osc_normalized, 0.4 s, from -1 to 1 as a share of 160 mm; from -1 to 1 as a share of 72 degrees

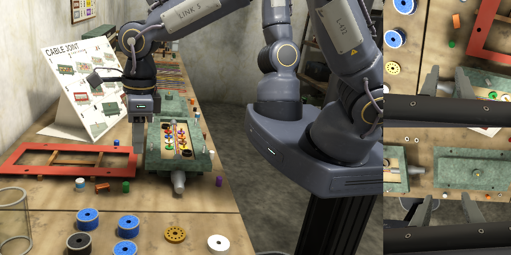R 384 -369 270, 0 1 -100, 0 -100 -1, 46. L 544 117 127, -1 0 -100, 0 -100 0, 26. Base. Camera 601 729 427, -25 -89 -38, -97 24 9

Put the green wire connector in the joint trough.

[0.032, -0.339, -0.258, 0.000, 0.000, 0.000, 0.16, 0.123, -0.046, -0.393, 0.000, 0.000, 0.000, 0.53, 0.000, 0.000, 0.000]
